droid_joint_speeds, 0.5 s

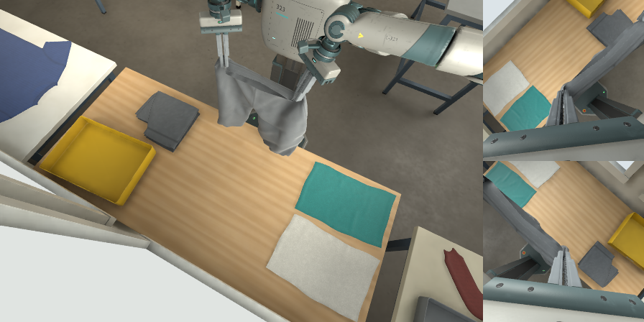R joints 129 46 -96 144 112 -75 62, 380 -151 1301, 19 13 -97, 56 -83 -1, 5. L joints 131 43 -99 143 112 -73 62, 383 140 1302, 20 -14 -97, -58 -82 0, 4. Torso joints 866. Base. Camera 939 215 1986, -34 -17 -92, -48 88 1

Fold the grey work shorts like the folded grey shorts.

[0.04, -0.02, 0.04, 0.00, 0.07, -0.01, 0.01, 1.00, 0.05, -0.01, 0.02, 0.00, 0.08, -0.01, 0.02, 0.98, -0.001, 0.000, 0.000, 0.000]
